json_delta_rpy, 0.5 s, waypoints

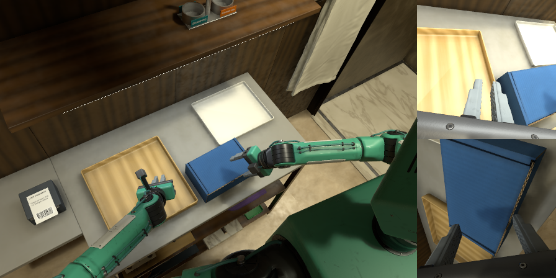R 489 -34 141, 39 42 -82, -72 -43 -55, 74. L 517 272 220, 68 -34 -65, -25 -94 23, 13. Base. Camera 54 399 1286, 44 -28 -85, -41 -91 9

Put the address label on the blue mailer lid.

{"right": {"position": {"x": 17.5, "y": -6.9, "z": 3.0}, "rotation": {"roll": -7.3, "pitch": -10.0, "yaw": 18.0}, "grip": 0.54}, "left": {"position": {"x": 5.1, "y": 86.3, "z": -12.0}, "rotation": {"roll": -11.0, "pitch": 4.5, "yaw": 17.6}, "grip": 0.20}, "base": {"forward": 0.0, "left": 0.1, "turn_left": 0.0}}
